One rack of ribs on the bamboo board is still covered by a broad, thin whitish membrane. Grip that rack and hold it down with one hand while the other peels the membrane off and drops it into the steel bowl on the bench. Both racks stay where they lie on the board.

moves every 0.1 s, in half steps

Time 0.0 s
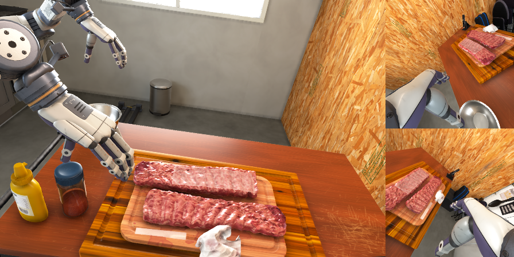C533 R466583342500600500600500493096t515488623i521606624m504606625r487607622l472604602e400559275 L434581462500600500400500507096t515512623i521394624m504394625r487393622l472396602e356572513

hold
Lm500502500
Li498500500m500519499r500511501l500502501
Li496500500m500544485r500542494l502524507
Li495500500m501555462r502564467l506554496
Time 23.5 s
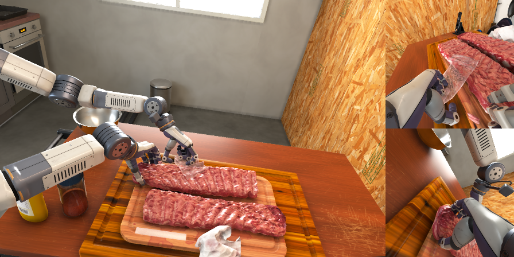C533 R479643401538593497508500600070t514505624i521589626m504591625r487585621l473585609e406597320 L505653423499591458400503509029t516483607i516423608m506457574r490460566l478461559e401611459

hold
hold
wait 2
Lt499501500
hold
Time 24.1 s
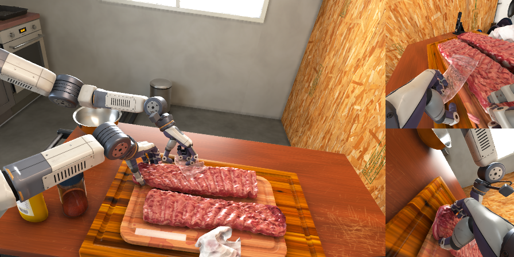C533 R479643401538593497508500600070t514505624i521589626m504591625r487585621l473585609e406597320 L505653423499591458400503509029t516484607i516423608m506457574r490460566l478461559e401611459

hold
L502506498t501495500i501505500
L506506499
L508506499i500505500
L510504500t499496500i500505500
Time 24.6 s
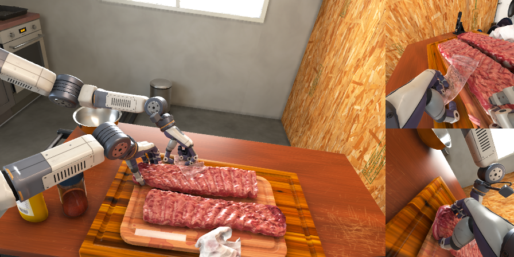C533 R479643401538593497508500600070t514505624i521589626m504591625r487585621l473585609e406597320 L506653423499591458400503509023t518480607i517427608m506457574r490460566l478461559e401611458

L508504499t499497500i500505500
L508504499i501505500
L509504497i501505500
L511504498t500496500i501505500
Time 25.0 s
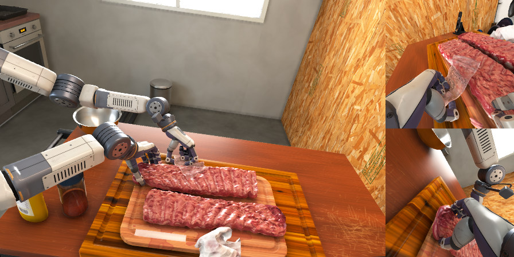C533 R479643401538593497508500600070t514505624i521589626m504591625r487585621l473585609e406597320 L507653423499591458400503509018t517478606i517433608m506457574r490460566l478461559e403610457

L510504500i500505500
L508504499t500495500i500505500
L508504499t500496500i501505500
L508504499t500496500i501505500
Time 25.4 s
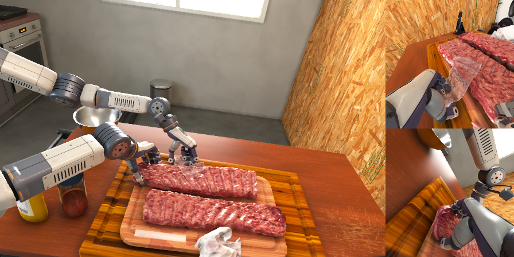C533 R479643401538593497508500600070t514505624i521589626m504591625r487585621l473585609e406597320 L509654423499591458400503509011t518474606i518439608m507457574r490460566l478461559e404608455

L510504500t500496500i501505500
L511504498t499496500i500505500
L509502497t499496500i500505500
L508502499t499496501i500505500
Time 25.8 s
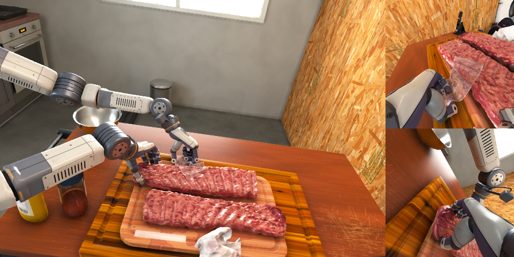C533 R479643401538593497508500600070t514505624i521589626m504591625r487585621l473585609e406597320 L510654423499591458400503509002t518468606i519445608m507457574r490460566l478461559e406607454

L510502500t500496500i501505499
Lt500496500i501505499
L506504499t500496500i501504499
Lt499496500
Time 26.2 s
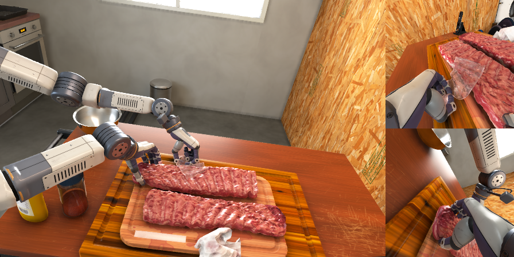C533 R479643401538593497508500600070t514505624i521589626m504591625r487585621l473585609e406597320 L512654423499591458400503509000t518464606i520451608m507457574r490460566l478461559e407606452

Lt499496500i500502499
Lt499495500
Lt500497499i500503498
Lt501493496i502508495m500500498r500500498l501500498
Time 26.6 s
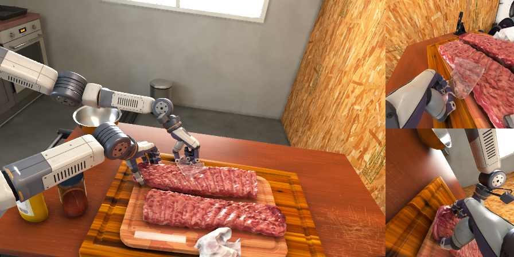C533 R479643401538593497508500600070t514505624i521589626m504591625r487585621l473585609e406597320 L512654423499591458400503509000t518463607i519450608m507457574r490460566l478461559e407605452

Lt501489493i502512491m500500497r500500497
Lt501488493i503512491m500500497l501500497
L500502500m500500497r500500497
Lt501490495i502511493m500500497r500500497l501500498
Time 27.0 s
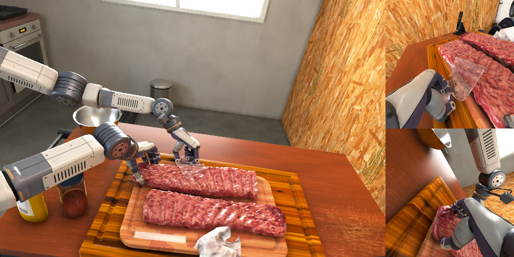C533 R479643401538593497508500600070t514505624i521589626m504591625r487585621l473585609e406597320 L512654423499591458400503509000t517462606i519450607m507457571r490460563l479461557e407605452

Lt502489494i503511492m500500497r500500497l500500498
Lm500500497r500500497l500500498
Li503512492m500500497l500500498
Lm500500497r500499497l500499498
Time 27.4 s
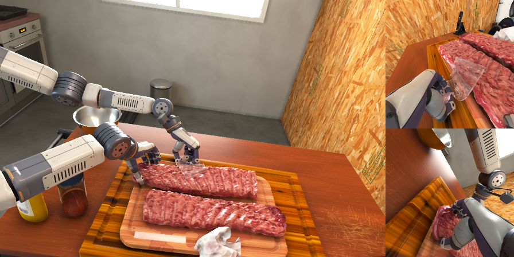C533 R479643401538593497508500600070t514505624i521589626m504591625r487585621l473585609e406597320 L512654423499591458400503509000t517462606i519450607m507456566r490460559l479460554e407605452

Lm500500497l500499498
Ll500499498
Lm500499498r500499499
Ll500499499
Lr499499499
Lr499499499
hold
Li503511492r500498499
Lt501490495i502510493
hold
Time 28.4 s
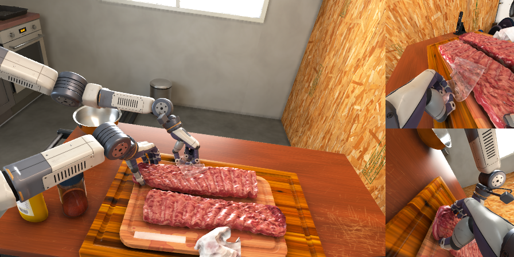C533 R479643401538593497508500600070t514505624i521589626m504591625r487585621l473585609e406597320 L512654423499591458400503509000t517462606i519451608m507455563r490457556l478458551e407605452

Li502511493
hold
Lt502489494i502511492
Li502512492
hold
hold
hold
hold
Lt503488494
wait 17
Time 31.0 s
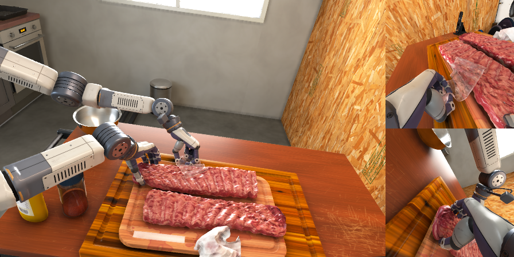C533 R479643401538593497508500600070t514505624i521589626m504591625r487585621l473585609e406597320 L512654423499591458400503509000t516462606i520451608m507455563r490457556l478458551e407605452

hold
hold
hold
hold
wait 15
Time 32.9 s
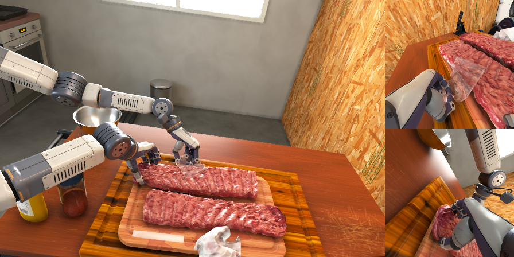C533 R479643401538593497508500600070t514505624i521589626m504591625r487585621l473585609e406597320 L512654423499591458400503509000t516462606i520451608m507455563r490457556l478458551e407605452

hold
hold
hold
L502494500
L502486502
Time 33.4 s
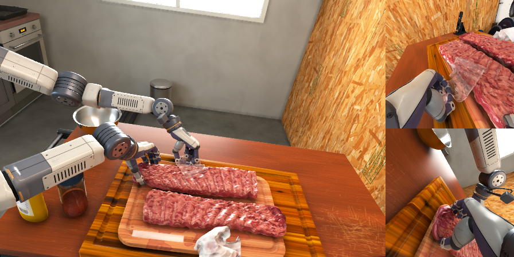C533 R479643401538593497508500600070t514505624i521589626m504591625r487585621l473585609e406597320 L512653423499591458400503509000t516462606i520451608m507455563r490457556l478458551e407605452

L501474504t502490495i502510493
L501466504t502493497i501507495m500499499
L499452504502502498500t502494497i501506495
L499438506507504495500
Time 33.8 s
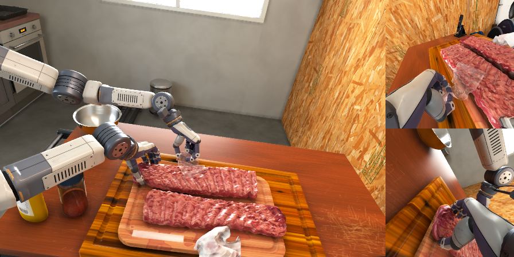C533 R480643401538593497508500600070t514505624i521589626m504591625r487585621l473585609e406597320 L512647423499591458401504510000t516462606i520451608m507455562r490457556l478458551e407605455

L497426508509506493500
L496418510509508493500i500506496
L498416510509508493500
L498416510509506493500
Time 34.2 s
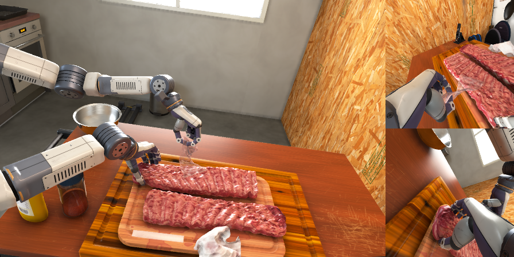C533 R479643401538593497508500600070t514505624i521589626m504591625r487585621l473585609e406597320 L511631426502593464401508515000t516462606i520451608m507454562r490457556l478458551e406601460

L497416508509506493500
L494418509509508495500
L492416513509508493500
L485418516511508494500
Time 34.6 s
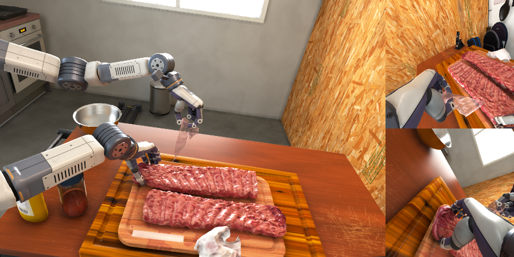C533 R479643401538593497508500600070t514505624i521589626m504591625r487585621l473585609e406597320 L510614428505595470403511520000t516463606i520451608m507454562r490457556l478458551e408595463

L474424520511510492500e492474537
L463430526509514491500
L448440536509518491500
L432448544509524491500t502493497
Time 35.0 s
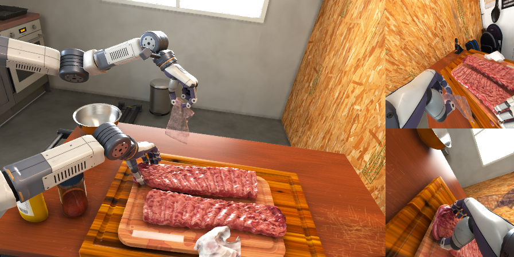C533 R479643401538593497508500600070t514505624i521589626m504591625r487585621l473585609e406597320 L503599433509597477406515530000t516463606i520451608m507454562r490457556l478458551e405591472

L419462548508526491500t502492496i502508495
L415474549508526491500t502491495i502509494
L411484550508526491500t502490494i502510493
L409486548506524491500t502488494i502511492
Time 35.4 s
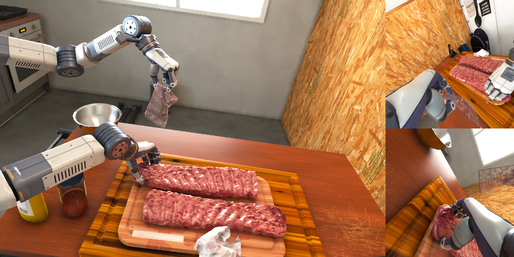C533 R479643401538593497508500600070t514505624i521589626m504591625r487585621l473585609e406597320 L486593443512598482414520547000t516463606i520451608m507454562r490457556l478458551e394593485

L407490548505522495500t503487493i503512491
L407492546505522497500
L407496546504520499500
L407498546502518500500
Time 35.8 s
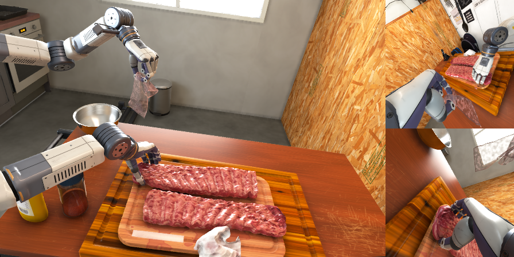C533 R479643401538593497508500600070t514505624i521589626m504591625r487585621l473585609e406597320 L467591452514598484422521559000t517463606i519451608m507454562r490457556l478458551e379594498

L407500546502518502500
L407500546502518500500
L408502544502516500500
L408500540504516501500e409480536
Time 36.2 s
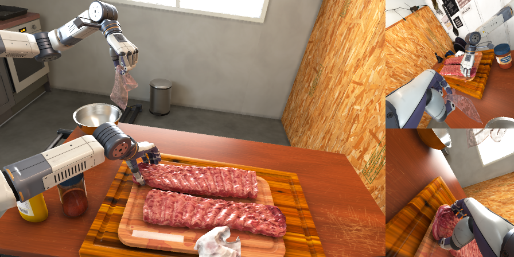C533 R480643401537593497508500600070t514505624i521589626m504591625r487585621l473585609e406597320 L448591461512598484430520568000t517463606i519451608m507454562r490457556l478458551e360590508

L410500540504516501500t502489494i502511492e426510516
L410502540502518500500t502488494e443542499
L414504541502516500500t502487493
L425502538502514500500i502512491
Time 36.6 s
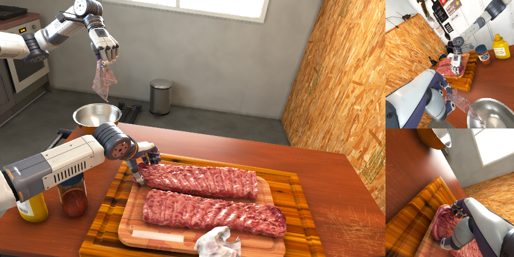C533 R479643401538593497508500600070t514505624i521589626m504591625r487585621l473585609e406597320 L430591469511598485439519577000t517462606i520451608m507454562r490457556l478458551e348596509

L445502529502510502500
L465502519502506502500
L484502510
Lt502491495i502509493
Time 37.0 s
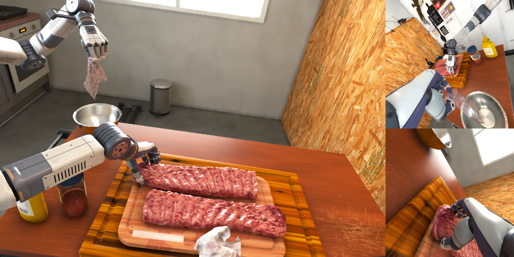C533 R479643401538593497508500600070t514505624i521589626m504591625r487585621l473585609e406597320 L421591473511598486442518580000t516462606i520451608m507454562r490457556l478458551e345601508

L500502502t502493496i501508494
Lt502494497i501506495
Li501506496
hold
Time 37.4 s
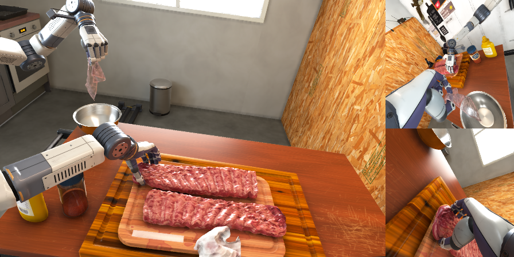C533 R479643401538593497508500600070t514505624i521589626m504591625r487585621l473585609e406597320 L421591473510598486442518580000t517462606i521451608m507454562r490457556l478458551e345601507

hold
hold
hold
hold
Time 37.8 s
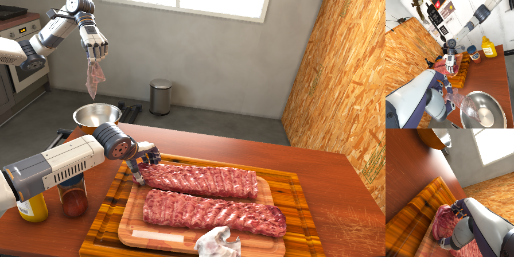C533 R479643401538593497508500600070t514505624i521589626m504591625r487585621l473585609e406597320 L421591473510598486442517580000t517462606i521451608m507454562r490457556l478458551e345601507

hold
hold
hold
hold
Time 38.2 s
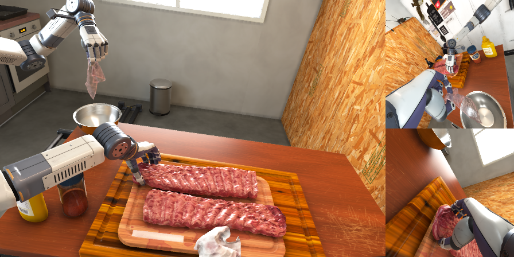C533 R479643401538593497508500600070t514505624i521589626m504591625r487585621l473585609e406597320 L421591473510598486442518580000t517462606i521451608m507454562r490457556l478458551e345601507

hold
hold
hold
hold
L502510500
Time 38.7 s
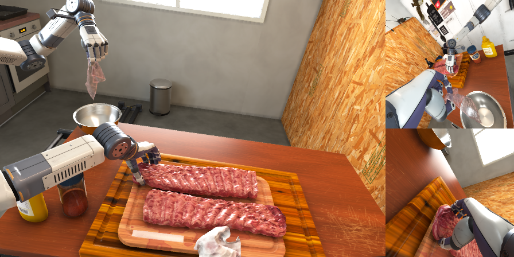C533 R479643401538593497508500600070t514505624i521589626m504591625r487585621l473585609e406597320 L421591473510598486442518580000t517462606i521451608m507454562r490457556l478458551e345601507

L502524500t501493497i500507495
L500548500t501492496i500508494
L500566500
L500582500t502492496
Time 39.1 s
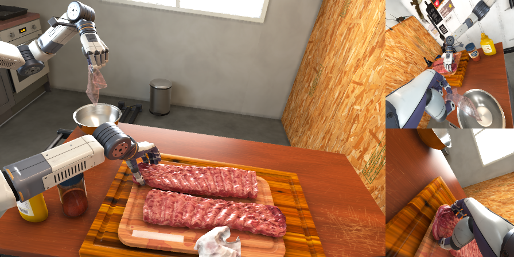C533 R479643401538593497508500600070t514505624i521589626m504591625r487585621l473585609e406597320 L421599473510598486442518580000t517462606i520451608m507454562r490457556l478458551e342607505

L500590498
L500586498
L500578500
L500572500
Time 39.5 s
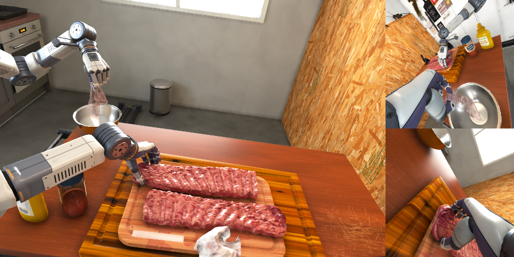C533 R479643401538593497508500600070t514505624i521589626m504591625r487585621l473585609e406597320 L421616473510598485442518580000t517462606i520451608m507454562r490457556l478458551e337616499

L500568500
L500566500
L500566500
L502564500
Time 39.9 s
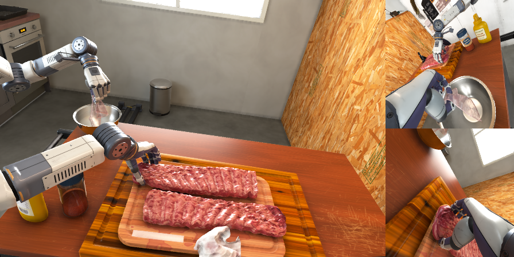C533 R479643401538593497508500600070t514505624i521589626m504591625r487585621l473585609e406597320 L421628473510598486442518580000t517462606i520451608m507454562r490457556l478458551e332622494

L502562500
L502550500
L500534500i501508495
L500516500t501500502i500499501m500501503r500501502l500501501
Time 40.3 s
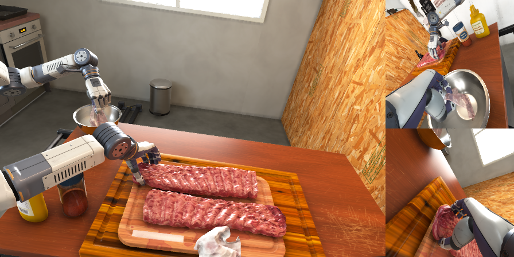C533 R479643401538593497508500600070t514505624i521589626m504591625r487585621l473585609e406597320 L421640473510598486442518580000t517462606i520451608m507454562r490457556l478458551e330625491

Lt499514507i496480507m499501506r500501504l500501503
Lt496526509i495470509m499502510r500504507l501503506
Lt498522506i496472506m500500507r500502507l501502507
Lt498513502i498481502m500500506r500501505
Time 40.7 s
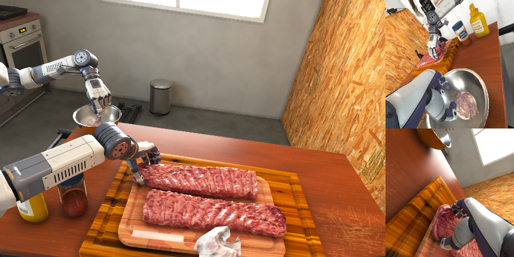C533 R479643401538593497508500600070t514505624i521589626m504591625r487585621l473585609e406597320 L421641473510598486442518580022t515480614i516429616m506456570r490460561l478461555e329625491

Lt500507501m500500503r500499503
Lr500500502
Li500499500
Lt501501500
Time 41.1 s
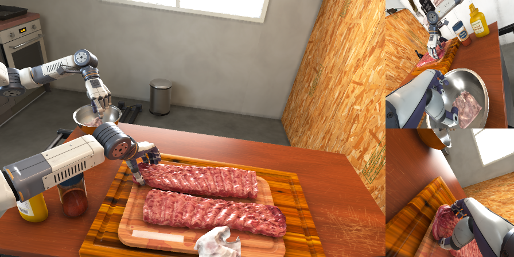C533 R479643401538593497508500600070t514505624i521589626m504591625r487585621l473585609e406597320 L421641473510598486442518580039t514490616i515416617m506456574r490460566l479461559e330625491

hold
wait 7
Rt501510500i500495500m500497500r500501501l500502500 L502492502
Rt501499502i500504501m500505501r500508501l500509498 L503478505
Rt501487500i500510500m500513500r500515500l500514496 L505462505
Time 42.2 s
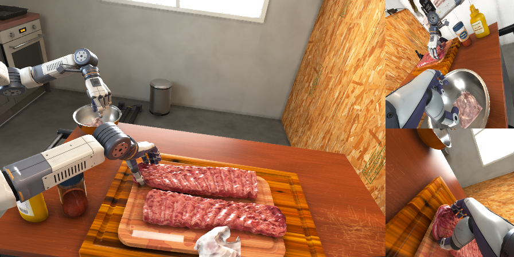C533 R479643401538593497508500600074t514503625i521591626m504592626r487587622l472589609e406597320 L421639473510598486442518580040t515491616i515416617m506456574r490460566l479461559e330624492

Rt501485499i500512500m500514500r500519499l500515494 L505450507
Rt501487497i500509499m500511499l499511495 L505444509
Rt500493498i500507498m500505499 L505440509
Rt500498499m500501500l500502499 L505440509
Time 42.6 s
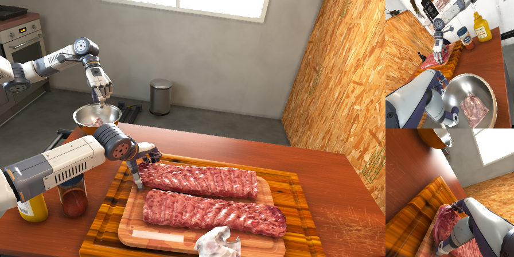C533 R480644401537593497508500600096t515488623i521603625m504606625r487605621l472603603e406597320 L422629474510598486442517580040t515491616i515416617m506456574r490460566l479461559e334620496

R500498500 L505442507
R498490500i500501500 L507442507
R498478500 L507440509
R496462499 L505442509
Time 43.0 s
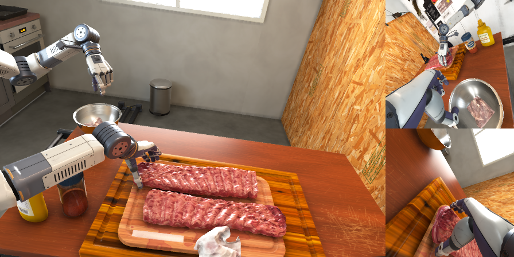C533 R479642401537593497508500600096t515488623i521606624m504606625r487606621l472604602e406596320 L423616476510598486442517580040t515491616i515416617m506456574r490460566l479461559e338615500

R494450499 L503444509
R492442497 L503454505
R491438492 L503468505
R488430488 L502484502
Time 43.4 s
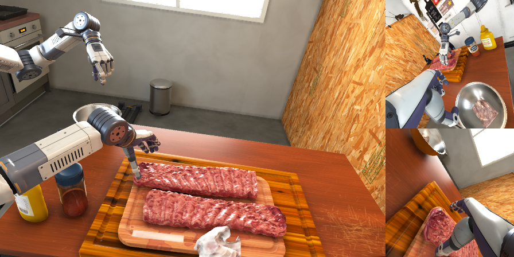C533 R478633401538593497508500600096t515488623i521606624m504606625r487606621l472604602e408592316 L424607477510598486442517580040t515491616i515416617m506456574r490460566l479461559e342610503

R486424486
R486422484
R488430486
R492448489
